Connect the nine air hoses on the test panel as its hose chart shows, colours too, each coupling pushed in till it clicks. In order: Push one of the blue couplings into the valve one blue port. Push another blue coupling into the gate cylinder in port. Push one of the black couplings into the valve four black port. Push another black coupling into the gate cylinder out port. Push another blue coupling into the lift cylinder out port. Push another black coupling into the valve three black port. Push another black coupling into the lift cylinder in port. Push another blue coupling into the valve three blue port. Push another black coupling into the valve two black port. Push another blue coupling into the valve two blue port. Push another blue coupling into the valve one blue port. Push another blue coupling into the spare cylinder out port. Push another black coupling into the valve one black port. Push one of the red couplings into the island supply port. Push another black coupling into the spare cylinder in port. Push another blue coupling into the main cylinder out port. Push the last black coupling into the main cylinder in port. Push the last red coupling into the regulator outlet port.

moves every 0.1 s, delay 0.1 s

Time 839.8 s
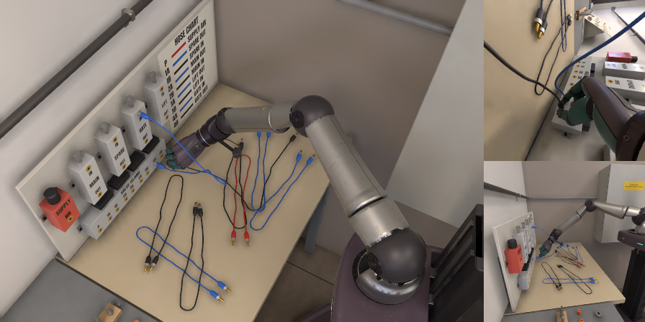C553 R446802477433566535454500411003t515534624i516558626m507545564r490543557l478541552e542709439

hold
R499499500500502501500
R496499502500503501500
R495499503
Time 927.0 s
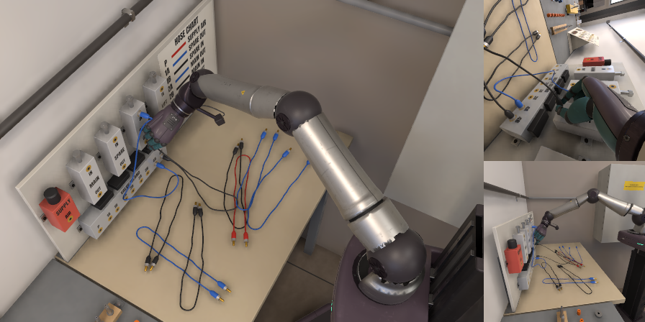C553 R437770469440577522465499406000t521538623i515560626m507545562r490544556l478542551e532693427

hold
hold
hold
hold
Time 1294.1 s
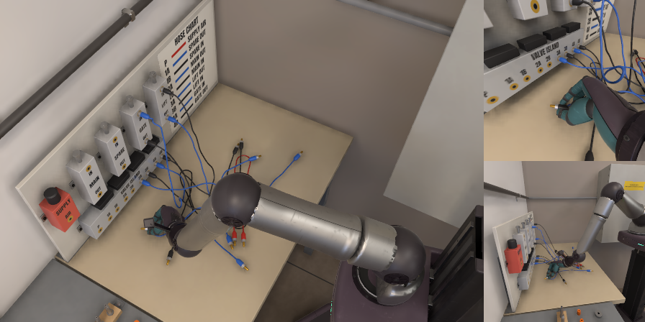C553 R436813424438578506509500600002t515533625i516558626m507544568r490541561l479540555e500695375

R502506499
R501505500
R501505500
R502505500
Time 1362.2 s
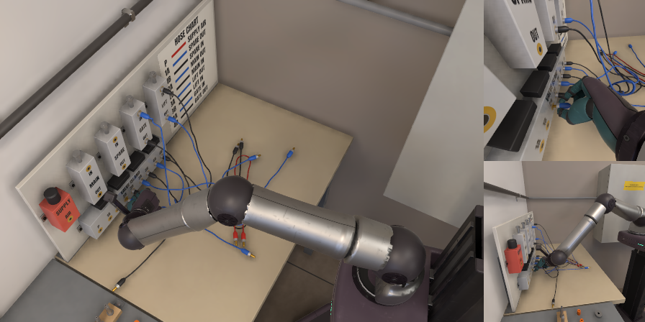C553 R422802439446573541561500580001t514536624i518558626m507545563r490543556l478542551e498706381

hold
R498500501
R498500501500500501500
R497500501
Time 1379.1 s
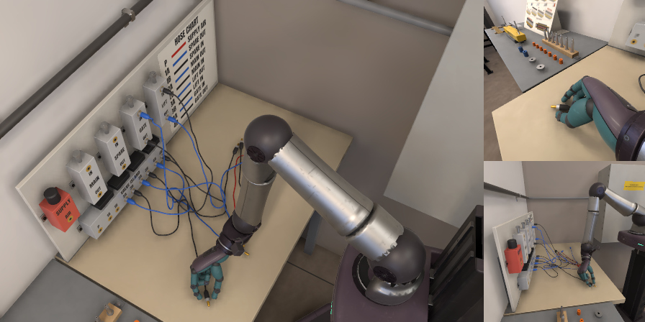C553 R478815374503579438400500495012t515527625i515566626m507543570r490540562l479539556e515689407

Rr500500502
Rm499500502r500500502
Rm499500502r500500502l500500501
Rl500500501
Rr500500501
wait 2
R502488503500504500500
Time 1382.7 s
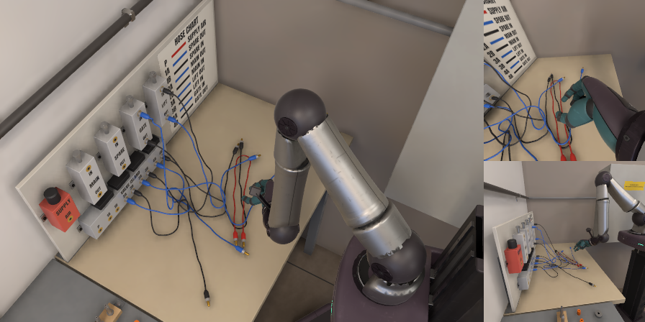C553 R507792442439567542556500583012t515528625i515566625m506543574r490540566l479539559e529673409

R525502536499534499500
R525503537499534499500
R525504537498534499500
R525506537498534499500
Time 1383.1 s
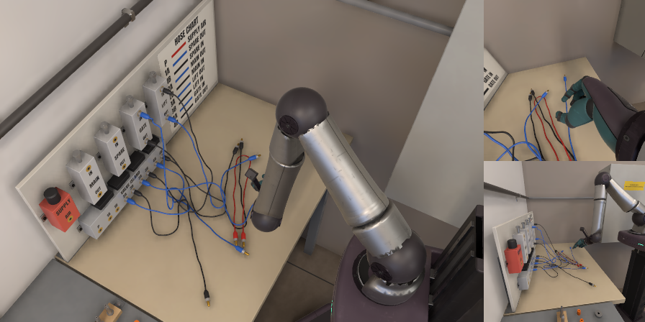C553 R515792454458568560582500557012t515528625i515566625m506543574r490540566l479539559e530674410

R525506538498534499500
R526508539498534499500
R525508540498534500500
R525510541497534500500e511524529
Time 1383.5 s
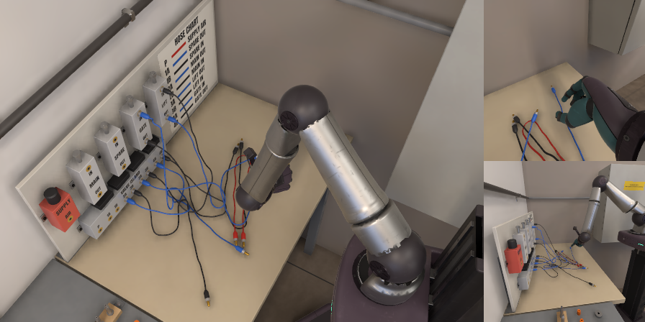C553 R523795466482570569597500525012t515528625i515566625m506543574r490540566l479539559e532677415

R524511541498534500500e512529531
R524514542497534500500
R523516542498533500500
R522519540498531501500
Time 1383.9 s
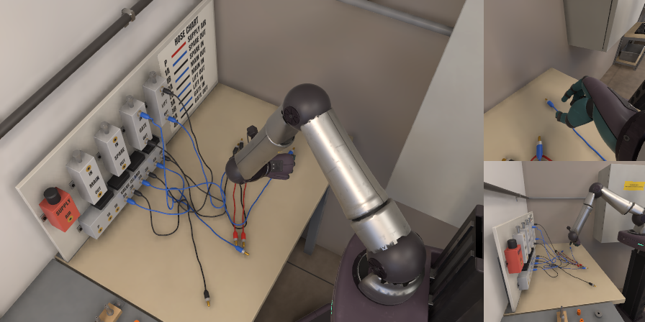C553 R531798479508572569599500489012t515528625i515566625m506543574r490540566l479539559e535685424

R520522536499528501500
R516524528499522501500
R512523520499516500500
R507517511
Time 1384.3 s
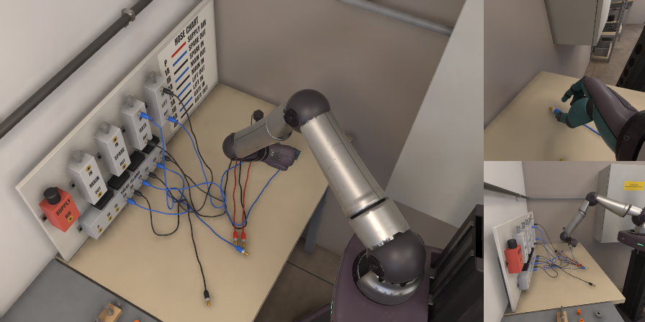C553 R537805490527573563592500461012t515528625i515566625m506543574r490540566l479539559e537698433

hold
hold
hold
hold
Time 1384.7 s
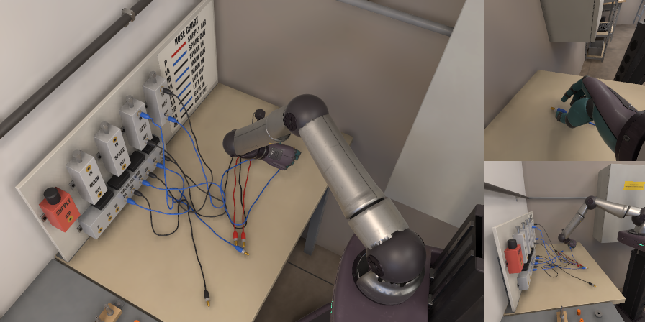C553 R539809492530573561590500456012t515528625i515566625m506543574r490540566l479539559e538704435

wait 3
R500499498
hold
hold
R501504501500502500500
R503510504501504500500
R503516505
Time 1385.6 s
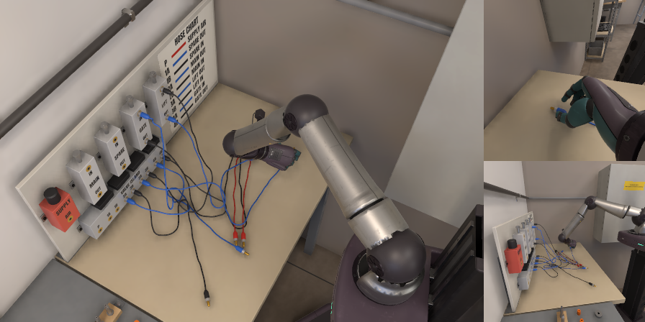C553 R539809492530573561590500456012t515528625i515566625m506543574r490540566l479539559e538705435

R503517504500503500500
R502514501500502500500
R502509500
R501505499
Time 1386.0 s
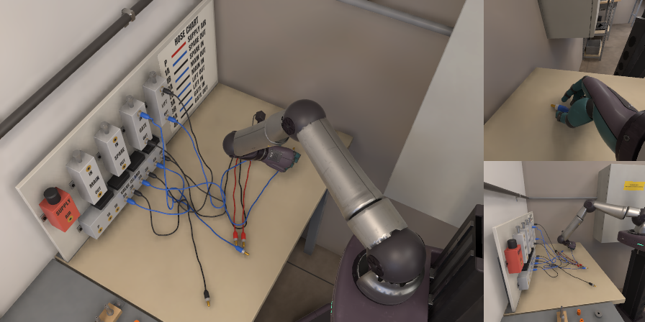C553 R539814494533573560588500452012t515528625i515566625m506543574r490540566l479539559e537710437

hold
hold
hold
Rt499506499i500496500
Rt499506500
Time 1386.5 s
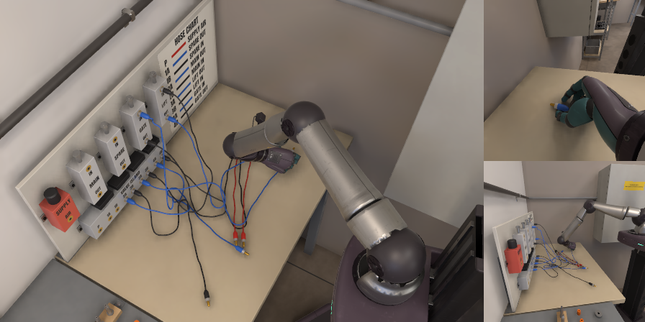C553 R539815493533573560588500452012t516528625i515566625m506543574r490540566l479539559e537711437

hold
Rt499504500i500496500
Rt498505499i500496500
Rt498506499i500496500
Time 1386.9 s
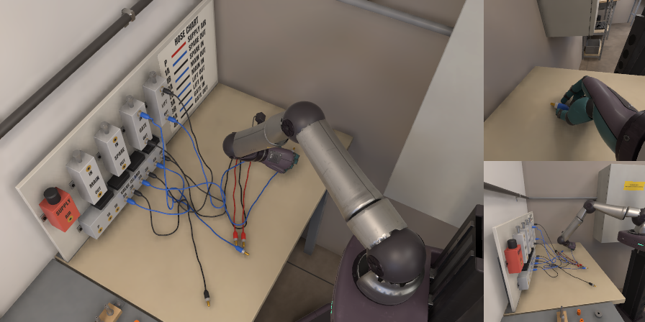C553 R539815494533573560588500452004t517533625i516561625m506543574r490540566l479539559e537712437

Rt498501499
Rt499504499i501496499r500500499
Rt500509497i502492497m500500497r500500497l500501498
Rt500513496i502489496l501500497
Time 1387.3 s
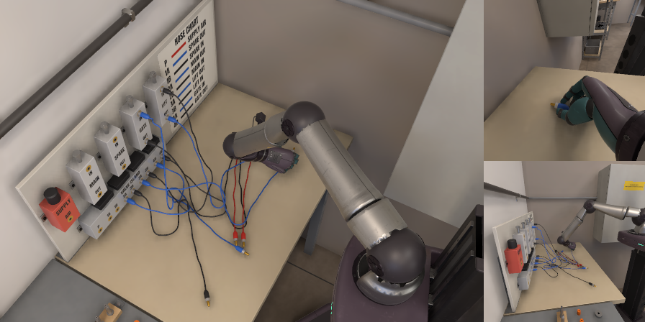C553 R539815494533573560588500452002t516534625i516560625m506543574r490540566l479539559e537712437

Rm500500497r500500497l501501497
Rt500513496m500500497r500500497l501501498
Rt500512496m500500497r500500497l500500498
Rm500500497r500500497l500500498
Rm500500497r500500497l500500498
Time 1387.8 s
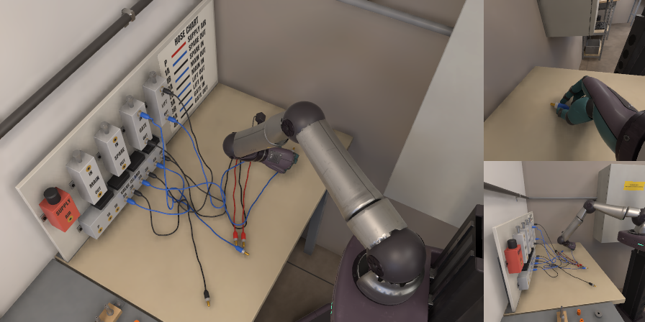C553 R539815494533573560588500452001t517535624i516559625m506544569r490540561l479540555e537712437

hold
Rm500500497r500501497l500501498
hold
Rm500500497
Rm500501498r499501499l500501499
hold
R501494498t500513496i501489496m500501499r499501499
R500483496500499500500r500501499
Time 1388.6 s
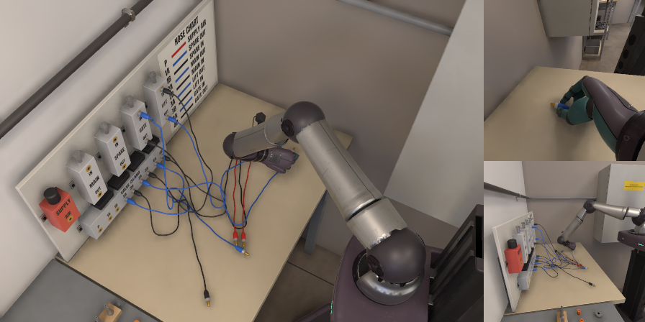C553 R539815494533573560588500452001t517535624i516559625m506545563r490542556l478541551e537712437

R498467489500497500500t501511496i501491497
R495452478500494501500t502507498i501495499
R491444465500490500500t501506499i500496499m500500501r500500501
R488444453500488500500l500500501
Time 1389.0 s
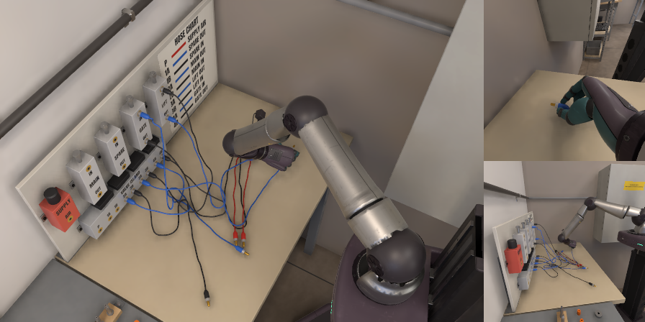C553 R539808491531573560589500454002t516536624i516559625m506545563r490543556l478542551e538704435

R484449445500486500500t501507498i501493498
R481455439500486500500t501508497i502492497
R479461435500486500500t501510497i502490497l501500500
R477467433500486500500t501511496i502489496m500500499r500501499
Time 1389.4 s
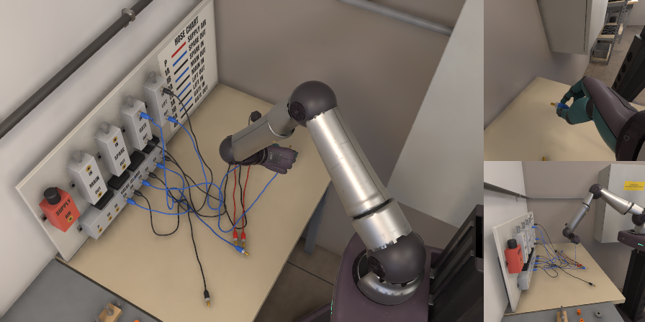C553 R534792476522573564594500467002t517536624i516560625m506545564r490542557l478542552e538684426

R475473431500486500500t501512496i501488496l500500499
R473478430500486500500t501513496
R472483429500487500500t501512496
R470487429500488499500t501510497i502490497
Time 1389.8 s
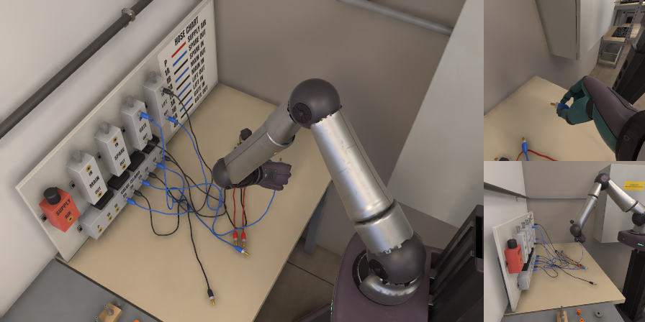C553 R526783456512573567598501482001t517536624i516559625m506545563r490543556l478542551e536672414

R469492429500488500500t501511496i502488496
R468496430500489500500t501510497i502489497
R467500431500489500500t501509497i501491497
R467504431500490500500t501507498i501492498
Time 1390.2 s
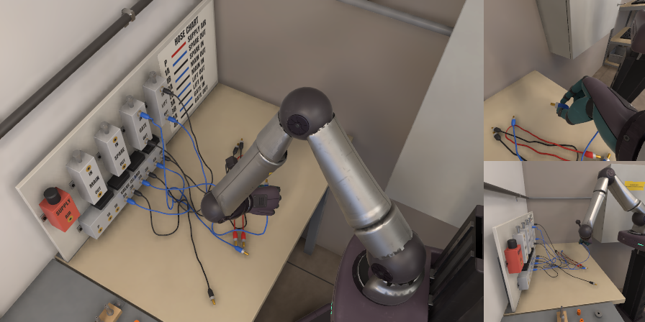C553 R516779434503573568600500495001t516536624i516559625m506545563r490543556l478542551e531669404

R466508431500490500500t501506498i501493498e467516475
R465511432500491500500t501505498i501495498m500500501r500499501l501500501
R464515433500491500500m500500502
R464518435500491500500r500499502
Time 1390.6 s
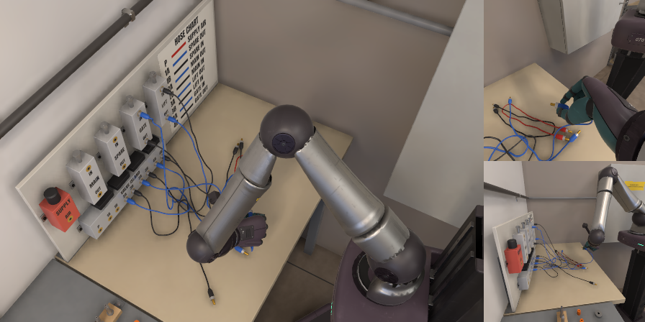C553 R505781413496573568600500506002t517535624i516559625m506545563r490543556l478542551e521673396

R464522436500491500500l500499501
R463525437500492500500
R463529440500492500500
R462534443499493500500
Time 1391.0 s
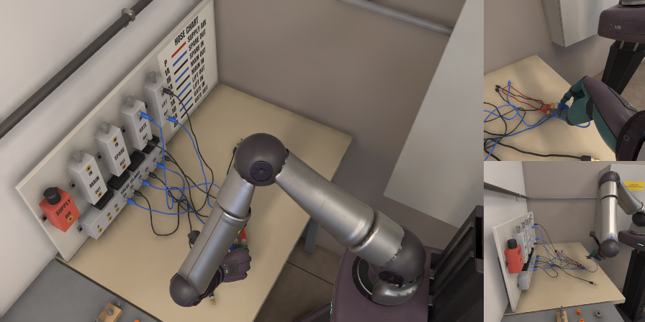C553 R493787393490573568599500515002t517536624i516560625m506545564r490542558l478541552e510682386

R465539451499493500500
R469544461t501505499m500499501
R477543473500496501500t501506499
R485539485t501507498i501493498r500500499
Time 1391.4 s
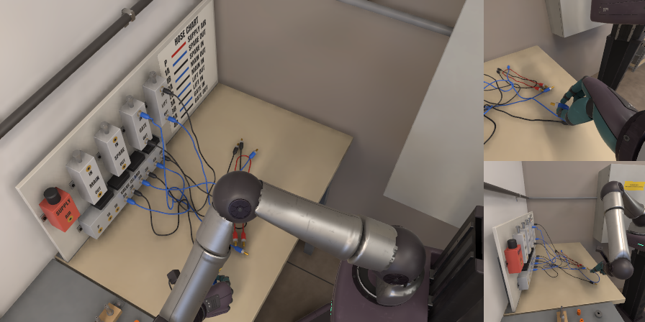C553 R482799376486573567598499522002t517535624i516560625m506545565r490542558l478541553e500696374

R493529493t501509497i501491497m500501499r500501499l501501499
R498517497t501507498i501493498m500501498r500501498
Rt500505499i500495499m500501499r500500499
Rr499500500
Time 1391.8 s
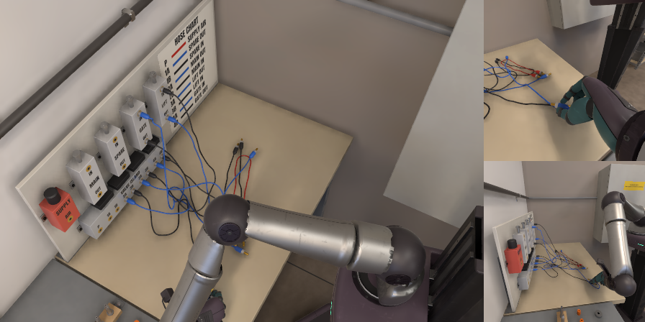C553 R478809372484573567597500523001t517536624i516560625m506545564r490543557l479541552e496706370

Rm500500501l500500501
Ri501494498r500500501
hold
hold
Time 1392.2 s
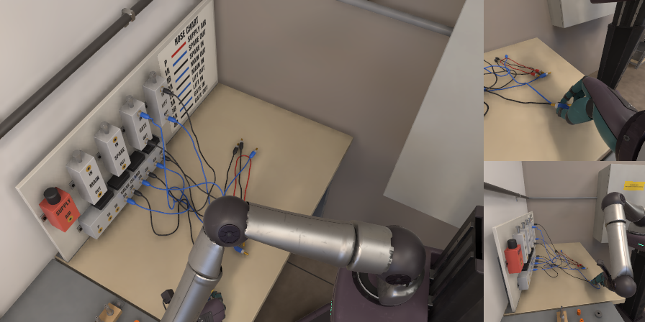C553 R478810372484573566597500524002t517536624i516560625m506545564r490543557l478542552e496706369

hold
R501499502
hold
hold
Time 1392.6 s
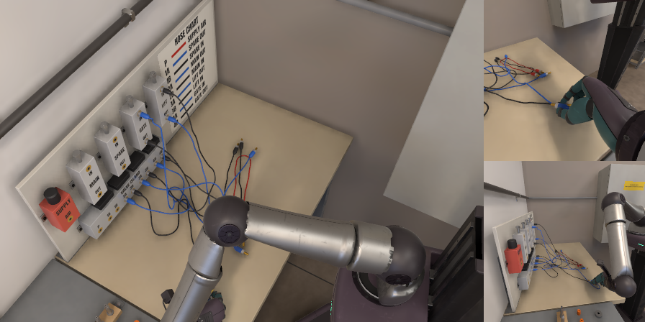C553 R478810372484573566597500524002t517536624i516560625m506545564r490543558l478542553e496706370

hold
hold
hold
hold
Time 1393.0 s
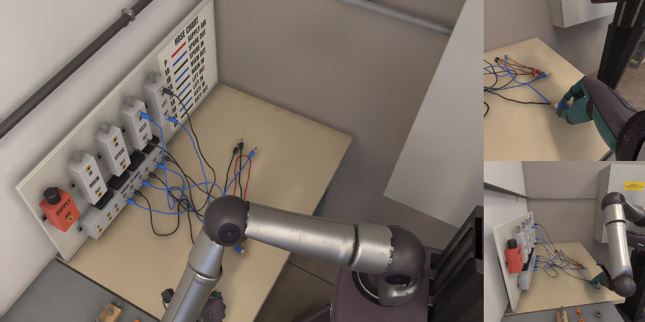C553 R478810372484573566597500524002t517536624i516560625m506545564r490543558l478542553e496706370

hold
hold
hold
R503496502500498500500
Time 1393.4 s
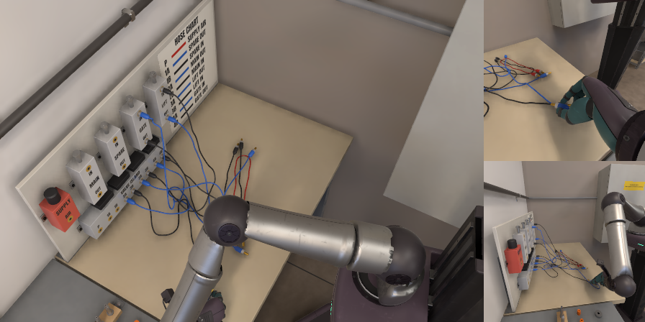C553 R478810372484573566597500524002t517536624i516560625m506545564r490543558l478542553e496706370

R504491503500497500500
R506486504500495500500t501505499m500499502r500499501l500499501
R509483506500492500500i501495499
R513484508500489500500
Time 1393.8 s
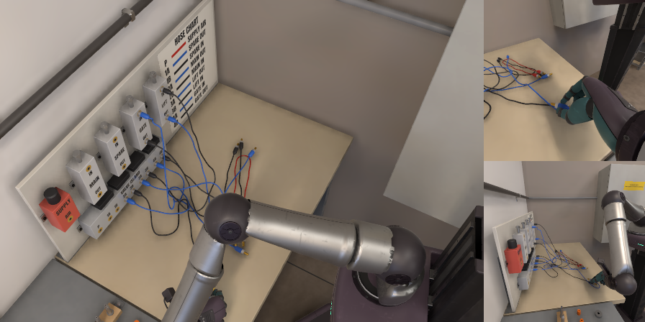C553 R478808373482573566597500526002t517535625i516560625m506544565r490542558l478541553e497704370

R516488511501485500500
R516496511501482500500t500504498
R515506510501480500500
R509512506501482500500
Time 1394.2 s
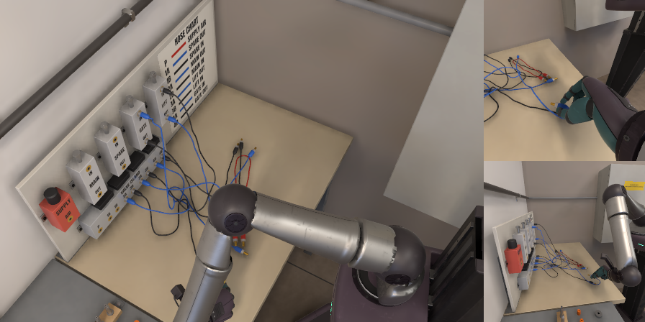C553 R482804375473573563592500539001t517536625i516560625m506544566r490542559l478540553e499697371

R503515502501485500500
R497513498
R495510497
hold
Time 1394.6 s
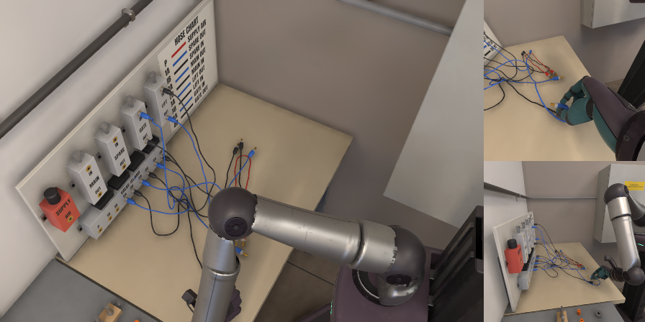C553 R483808376463572559584499554002t517535624i516560625m506544566r490542559l478540553e498698368

R498503499
hold
hold
hold
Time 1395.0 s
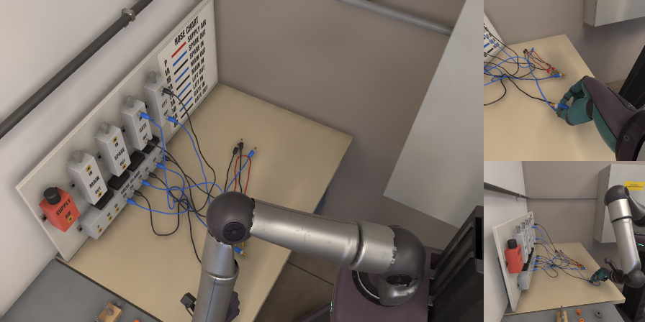C553 R482810375462572558583499556002t517535624i516560625m506544566r490542559l478540553e498699368

hold
hold
hold
hold
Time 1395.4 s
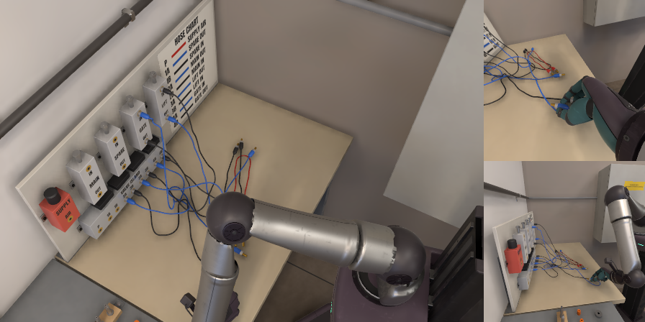C553 R482810375462572558583499556002t517535624i516560625m506544566r490542559l478540553e498699368

hold
hold
hold
hold
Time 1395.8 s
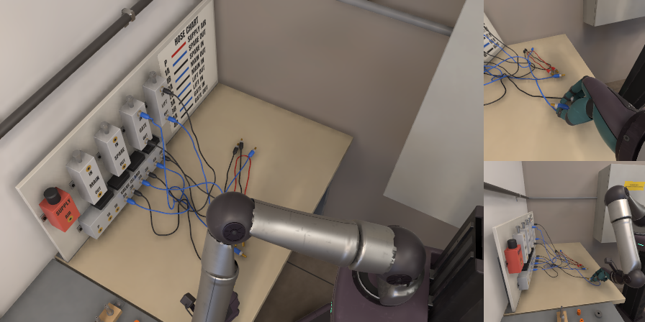C553 R482810375462572558583499556002t517535624i516560625m506544566r490542559l478540553e498699368

hold
hold
hold
hold
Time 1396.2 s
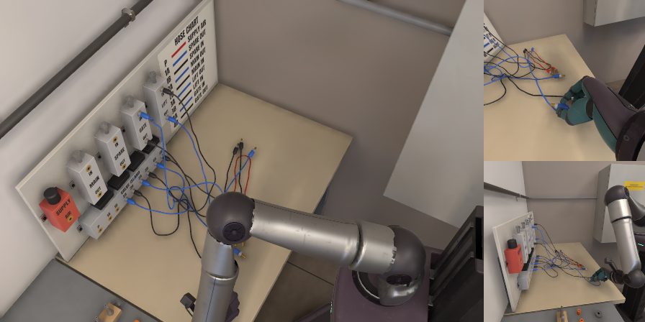C553 R482810375462572558583499556002t517535624i516560625m506544566r490542559l478540553e498699368

hold
hold
hold
hold
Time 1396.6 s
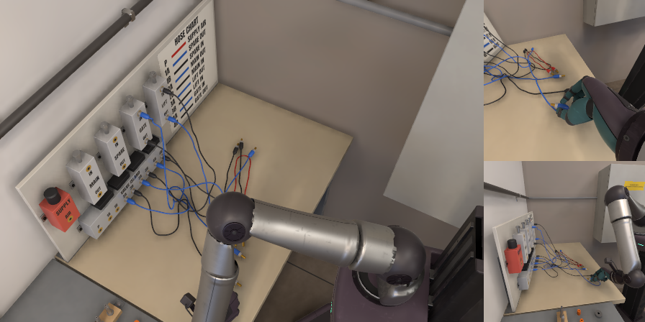C553 R482810375462572558583499556002t517535624i516560625m506544566r490542559l478540553e498699368

hold
hold
hold
hold
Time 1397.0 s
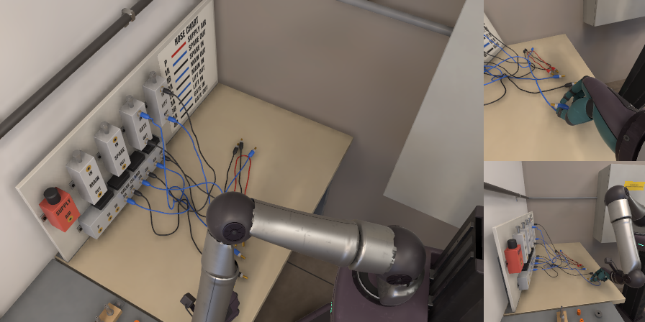C553 R482810375462572558583499556002t517535624i516560625m506544566r490542559l478540553e498699368

hold
hold
hold
hold
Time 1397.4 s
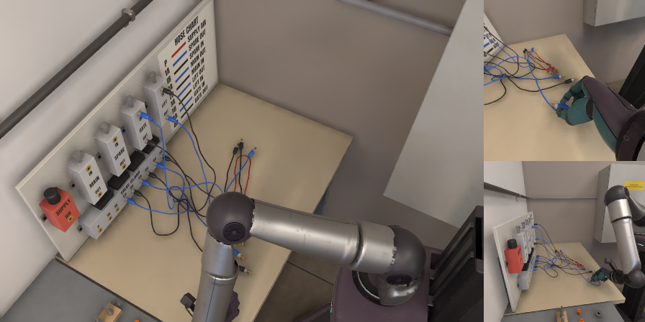C553 R482810375462572558583499556002t517535624i516560625m506544566r490542559l478540553e498699368

hold
hold
hold
hold
